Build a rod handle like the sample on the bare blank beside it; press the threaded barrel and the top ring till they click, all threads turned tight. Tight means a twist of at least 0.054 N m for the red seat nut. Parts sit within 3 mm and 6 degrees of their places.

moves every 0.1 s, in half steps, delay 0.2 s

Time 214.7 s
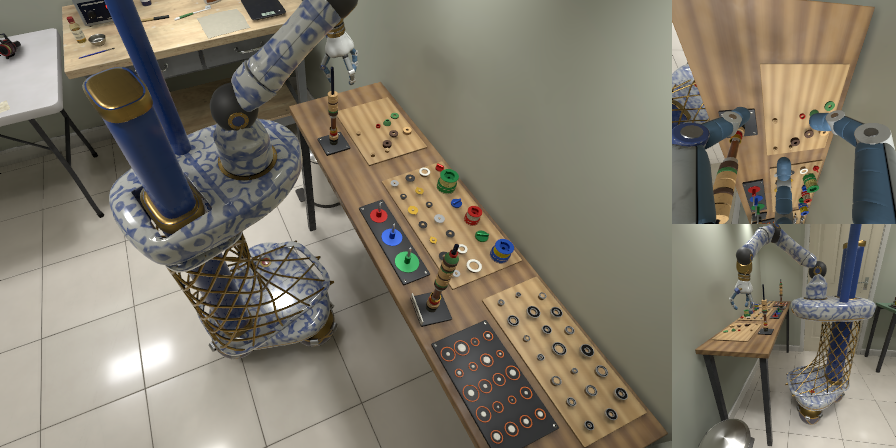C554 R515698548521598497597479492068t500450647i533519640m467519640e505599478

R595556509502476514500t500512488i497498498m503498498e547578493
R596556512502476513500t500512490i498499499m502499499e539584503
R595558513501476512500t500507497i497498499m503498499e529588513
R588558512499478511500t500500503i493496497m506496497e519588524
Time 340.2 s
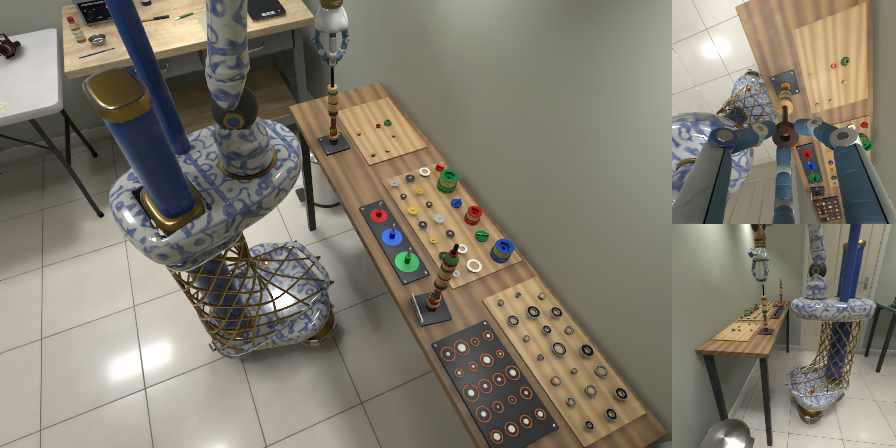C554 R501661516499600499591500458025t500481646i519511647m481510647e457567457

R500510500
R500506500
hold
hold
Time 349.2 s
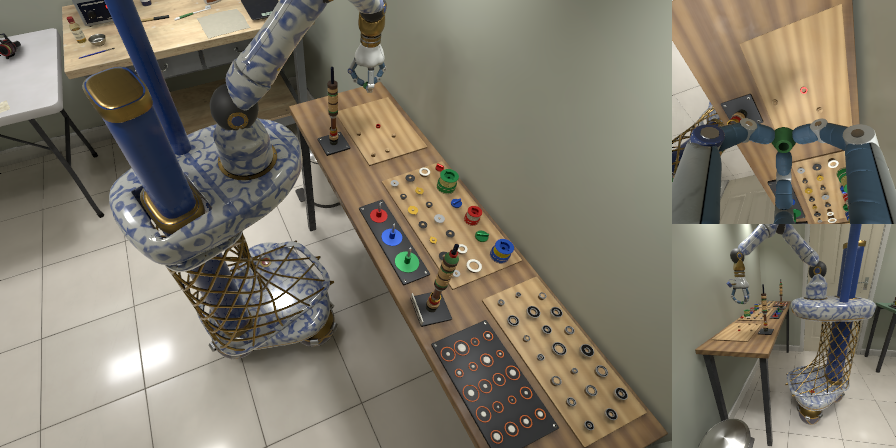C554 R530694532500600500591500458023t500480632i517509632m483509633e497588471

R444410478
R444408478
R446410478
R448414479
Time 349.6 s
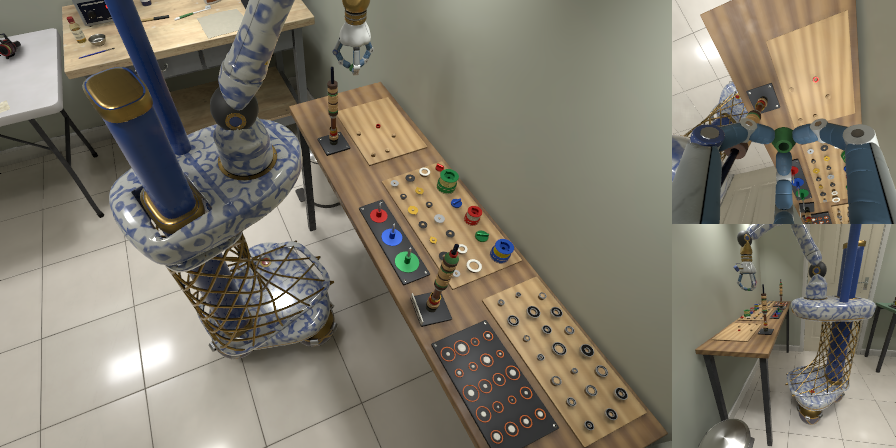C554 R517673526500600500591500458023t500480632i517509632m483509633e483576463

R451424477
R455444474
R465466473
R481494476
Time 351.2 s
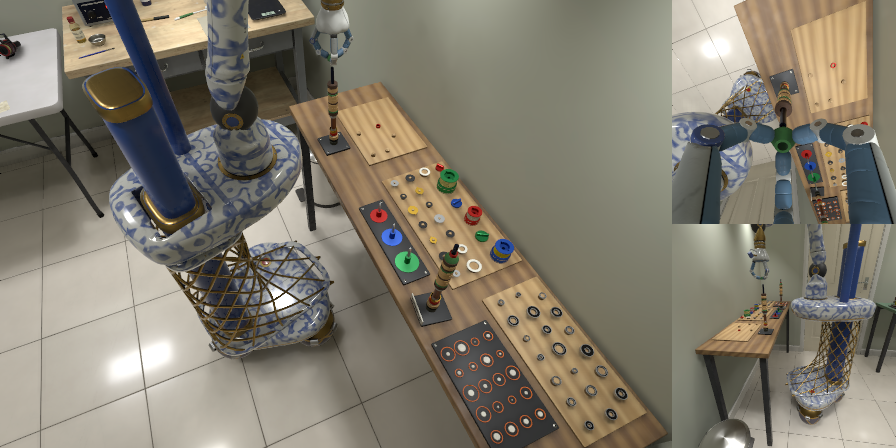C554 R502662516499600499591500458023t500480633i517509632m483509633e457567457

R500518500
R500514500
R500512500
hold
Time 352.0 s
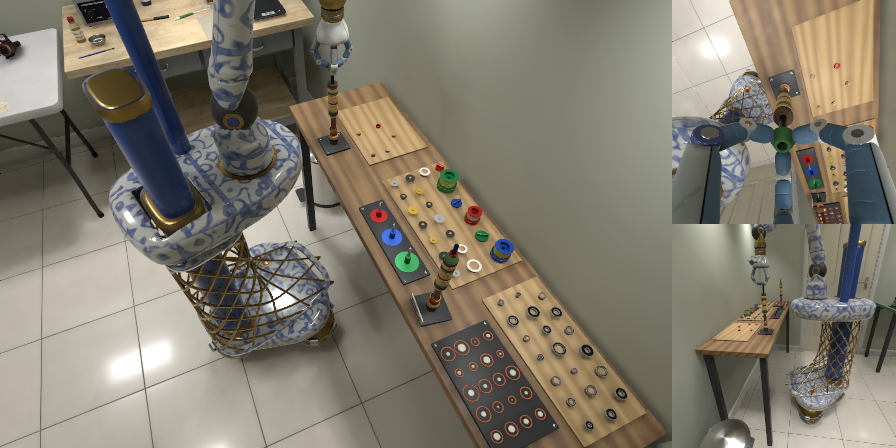C554 R502668516499600499591500458023t500479633i516509632m483509632e461568457

R500542500
R500546500e535508502
R498540499e531508501
R498530499
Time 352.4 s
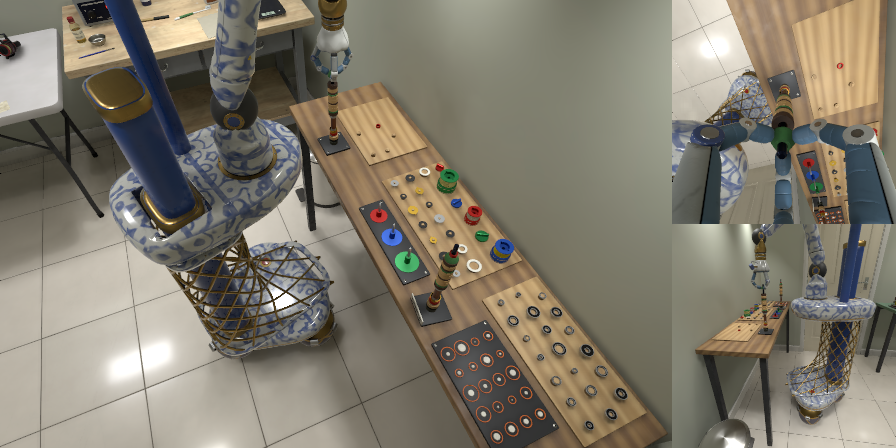C554 R502675516499600499591500458023t500479633i516509632m483509632e465569458

R498516499
hold
hold
Rt500505497i495496497
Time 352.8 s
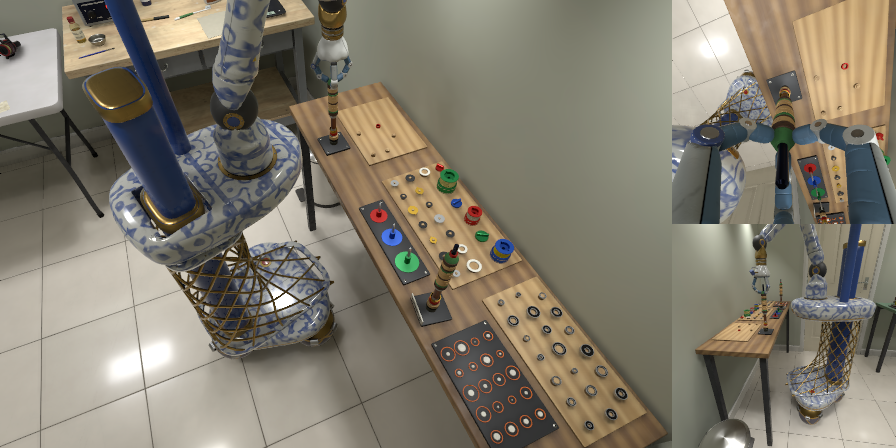C554 R502680516499600499591500458023t500479633i516510632m483509632e470570459

hold
hold
hold
hold
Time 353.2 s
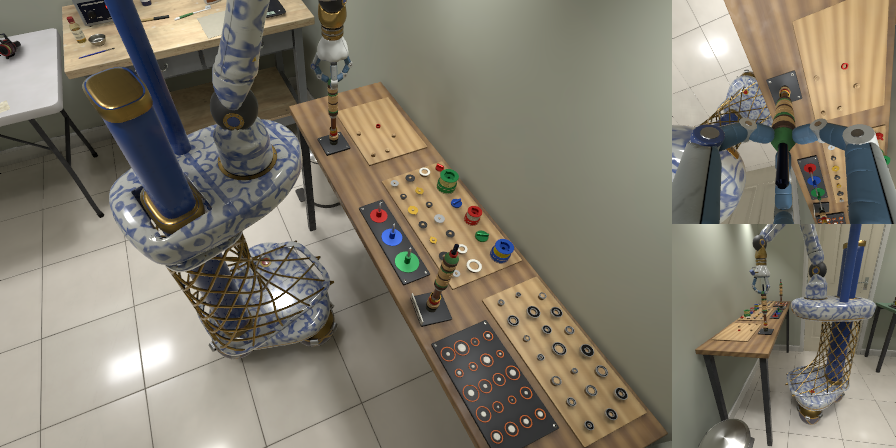C554 R502680516499600499591500458023t500480633i517509632m483509632e470570459

Rt500503499i497498498m504498498
Rt500501500i499500500m501500500
Rt500499500i501500500m499500500
Rt500498500i502501500m498501500
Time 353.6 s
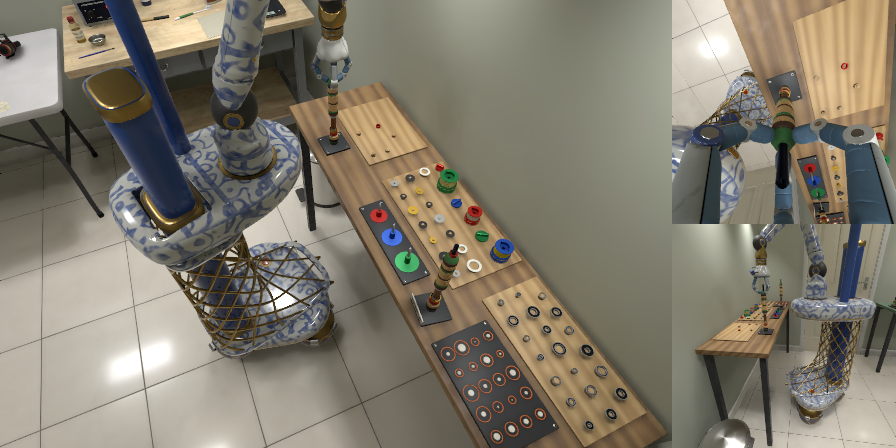C554 R502680516499600499591500458023t500480633i517509632m483509632e470570459

Rt500497500m497501500
Rt500497500i503502500m497502500
Rt500493500i506504500m493504500
Rt500492500i508505500m493505500
Ri506504500m494504500
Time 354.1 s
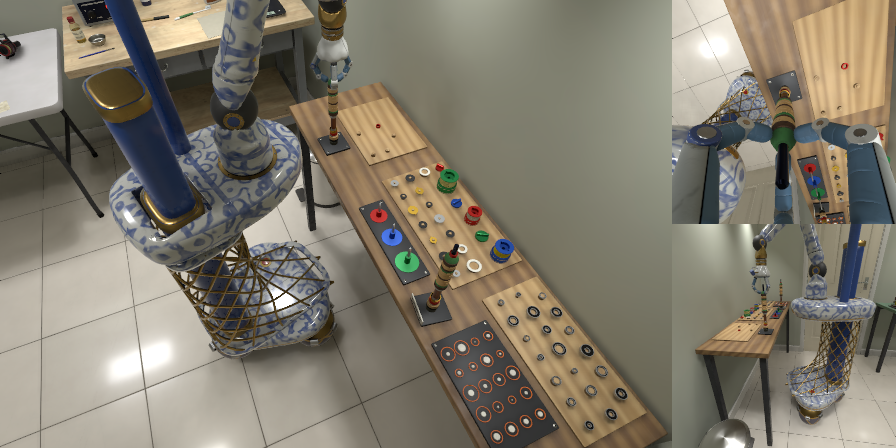C554 R502680516499600499591500458028t500477633i519510632m481510632e470570459

hold
R500494500
R502480501
R502464501
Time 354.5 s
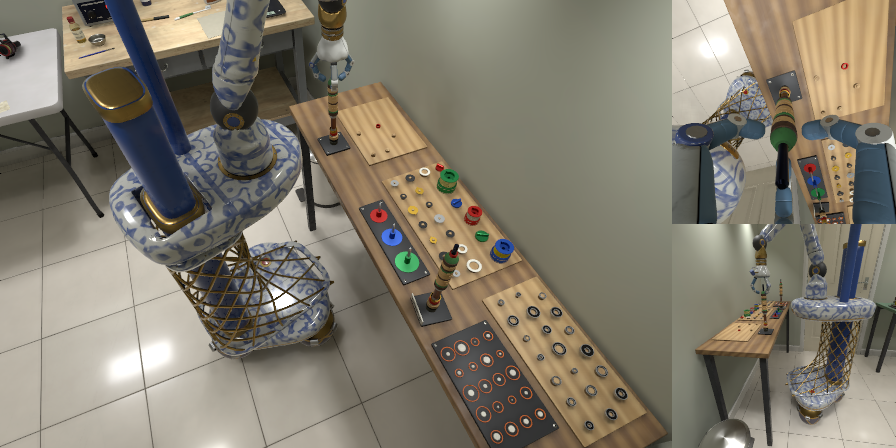C554 R502680516499600499591500458044t500469633i526515632m474515632e470570459

R500448500
R507440504
R521442516
R542462529500502500500
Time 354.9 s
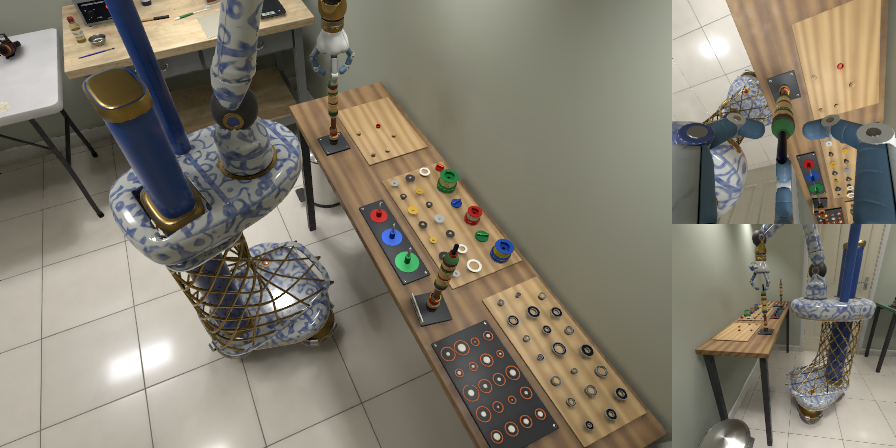C554 R502673516499600499591500458045t500469633i526515632m474515632e465569457

R561506539
R573548542
R573576538
R565588532e592552532
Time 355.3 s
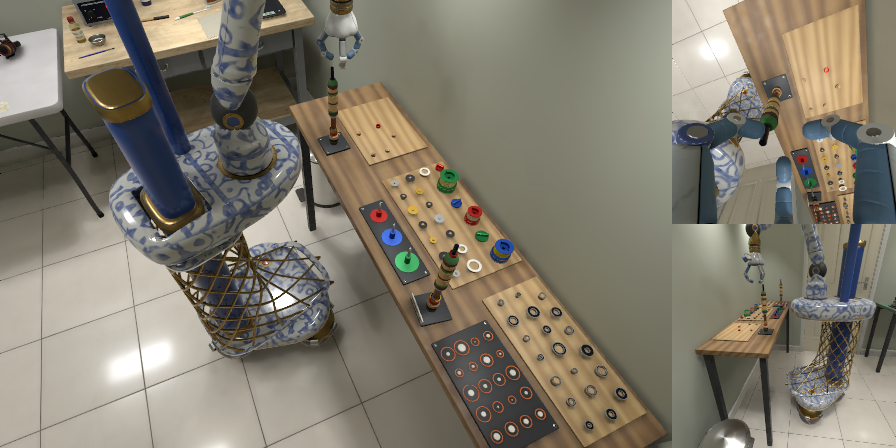C554 R510666521499600499590500457045t500469633i526515632m473515632e471570459

R555594524501498498500e581554531
R551598522e570558534
R546600524e562562537
R543600529e558566540
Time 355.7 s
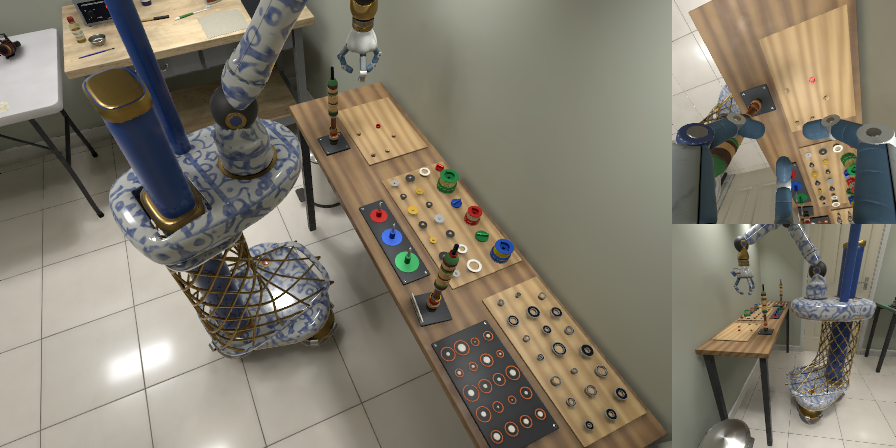C554 R524683528499600499590501457045t500469633i526515632m473515632e491582466

R541600533
R541598535
R539594534
R534588527
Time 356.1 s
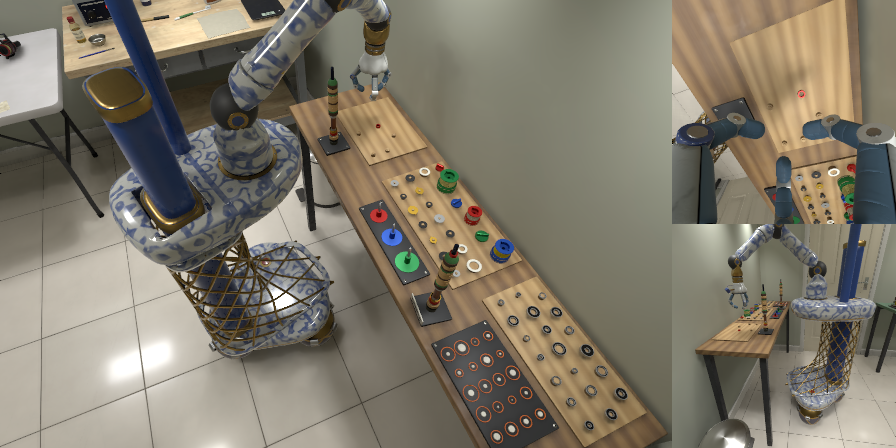C554 R534704534499600499591501458045t500469633i526515632m473515632e504596475

R526578511
R517564498
R506548488e517528498
R501532485e513516493
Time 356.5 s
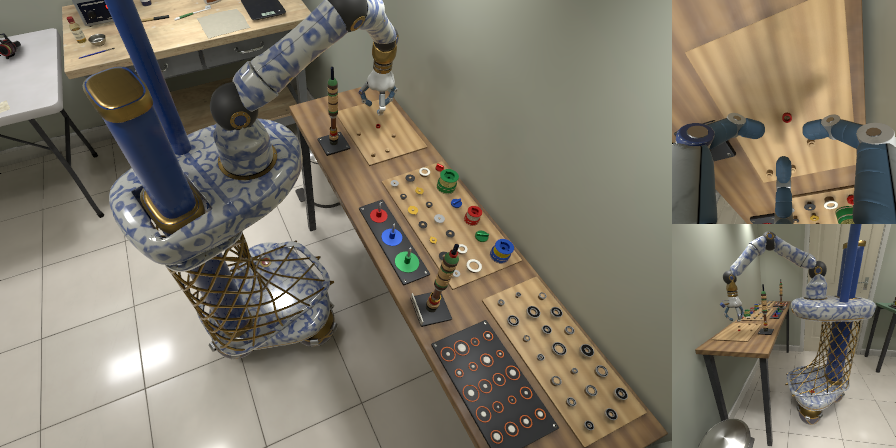C554 R541723539499600499591501458045t500469633i526515632m473515632e511611483

R502518488
R501510494
R499504497
hold
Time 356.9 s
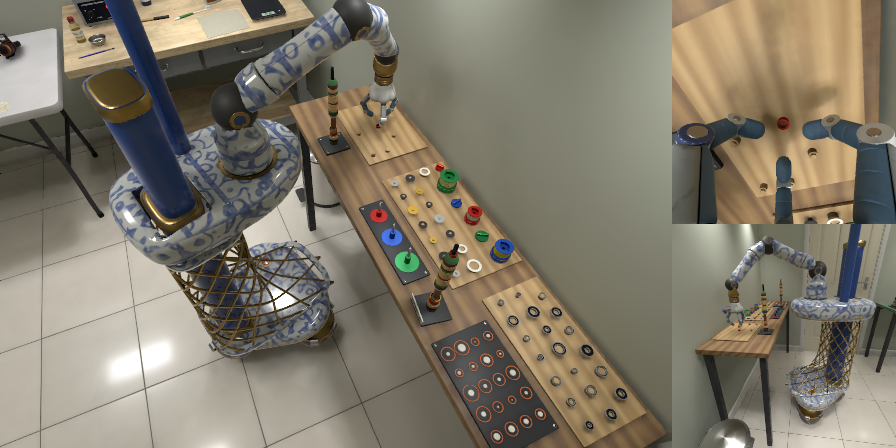C554 R542730536499600499591500458045t500469633i526515632m473515632e513615482

hold
R497514501i499499500m502500500
R497530501t500504499i496498500m504498500
R497538501m504498500
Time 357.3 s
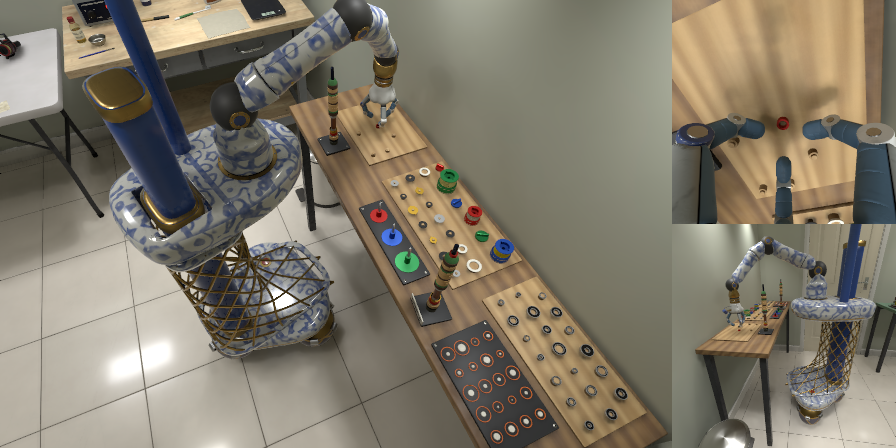C554 R542731536500600499591500458045t500469633i526515632m473515632e513615482

R498536499t500503500i496498500m504497500
R498528499i499500500m500499500
R500518500t500503499i497498498m503498498
R500510500t500502500i498499500m502499500
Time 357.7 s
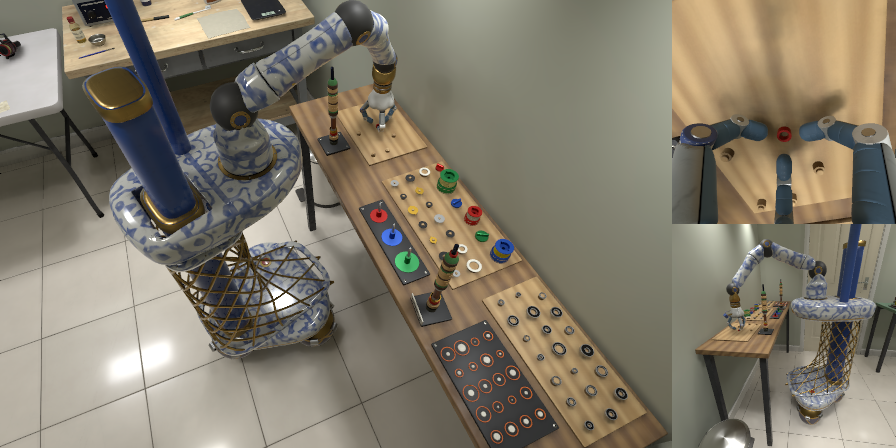C554 R542738536499600499591500458037t500472632i523513632m477513632e514619484

Rt500501500i499499500m502500500
Rt500503499i496497499m504498499
Rt500506497i492495496m508496496
Rt500506498i492495496m508495496
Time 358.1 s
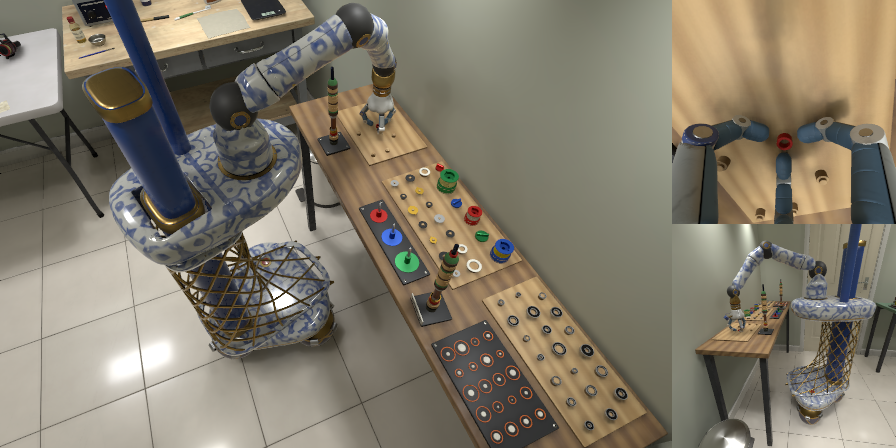C554 R542740536500600500591500458034t500474632i521512632m479512632e515621485

R500498500t500505499i494497498
Rt500503500m504498499
R500496500t500503500i497499500
Rt500503500i497498500m503499500
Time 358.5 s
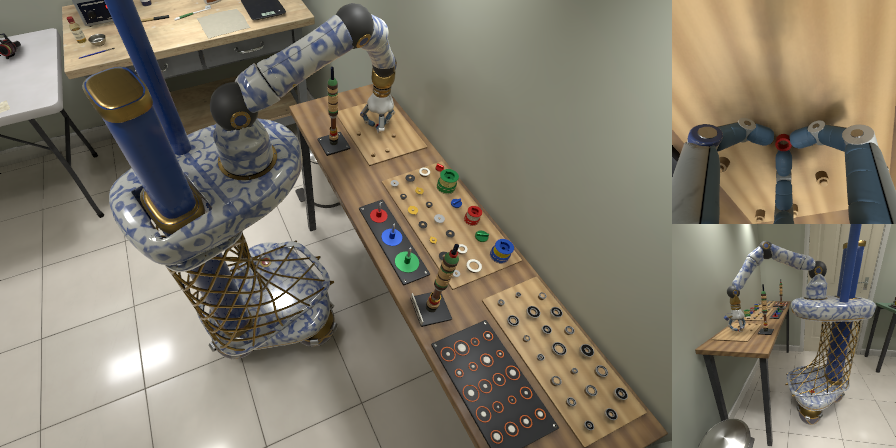C554 R542740536500600500591500458018t500480630i513508628m487507628e515621485

Rt500502503i501500505m499501505
Rt500499502i503501503m497501503
Rt500501500i499500500m500500501
Rt500503497i495497495m504498497
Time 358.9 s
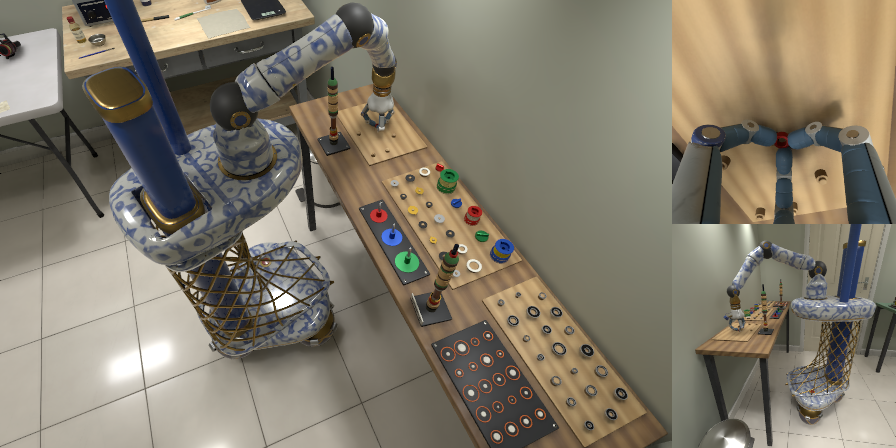C554 R542740536500600500591500458013t500482631i512507630m489507629e515621485

R500498500t500506497i494496496m506496496
R500486500t500505498i495497498m506497497
R498470499m505497498
R496452498
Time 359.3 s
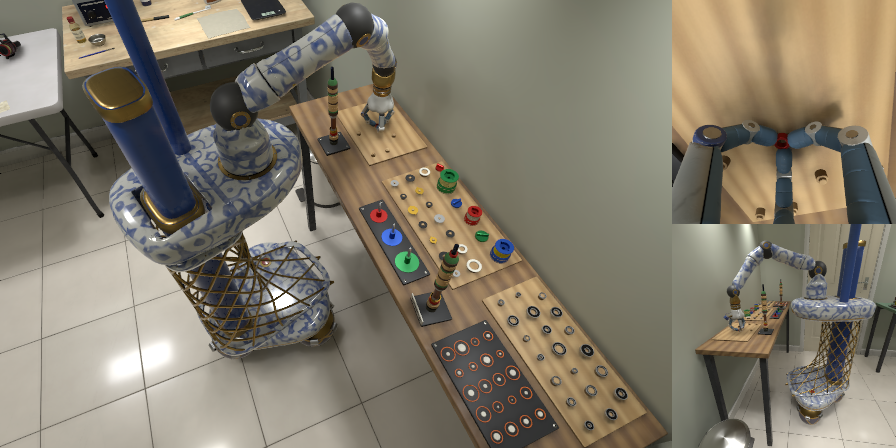C554 R542740536500600500591500458013t500483631i511507630m488507630e515621485

R493438496
R481424492e483444473
R472412490
R463404485
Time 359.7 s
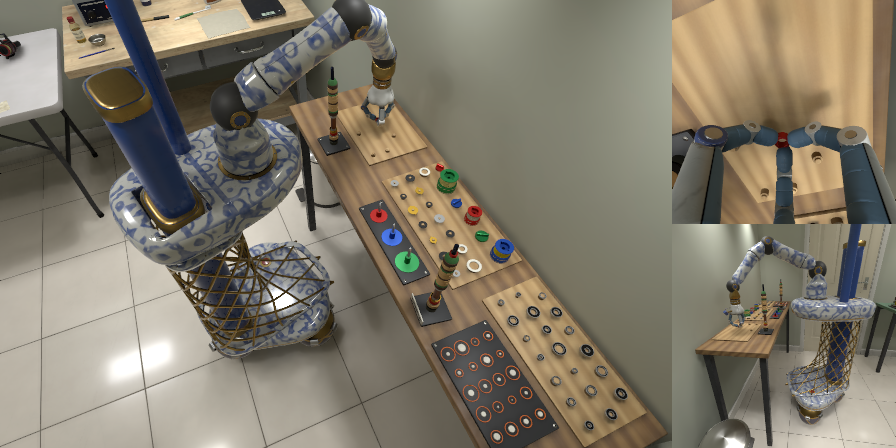C554 R541731536500600500591500458012t500484631i511507631m489507631e512614483

R454402480
R450400479
R450400479
R450402479e445436458
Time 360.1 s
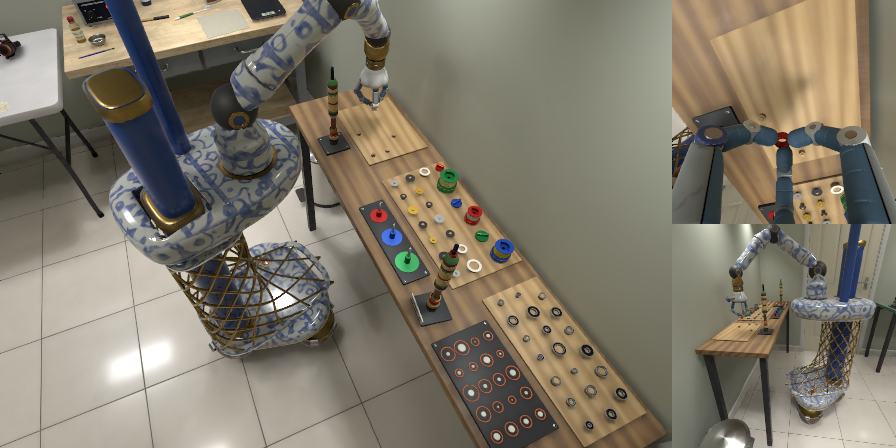C554 R533711533500600500591500458012t500484631i511507631m489507631e505598476

R450402479e444440457
R451400477e435444459
R452398479
R451400481
